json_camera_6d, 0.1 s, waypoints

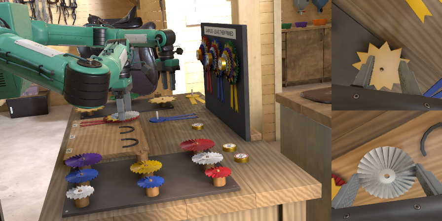R -135 8 1308, 8 97 24, -11 25 -96, 92. L 14 -101 1682, 8 97 24, 63 13 -77, 40. Base. Camera 1281, -8 -97 -24
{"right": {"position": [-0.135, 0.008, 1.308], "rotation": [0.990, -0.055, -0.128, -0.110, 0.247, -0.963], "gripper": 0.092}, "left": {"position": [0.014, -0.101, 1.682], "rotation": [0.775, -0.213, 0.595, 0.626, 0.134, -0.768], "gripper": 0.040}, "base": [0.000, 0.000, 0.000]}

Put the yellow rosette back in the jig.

{"right": {"position": [-0.159, -0.014, 1.400], "rotation": [0.991, -0.061, -0.122, -0.103, 0.253, -0.962], "gripper": 0.088}, "left": {"position": [0.069, -0.124, 1.757], "rotation": [0.642, -0.238, 0.728, 0.761, 0.090, -0.642], "gripper": 0.040}, "base": [0.000, 0.000, 0.000]}
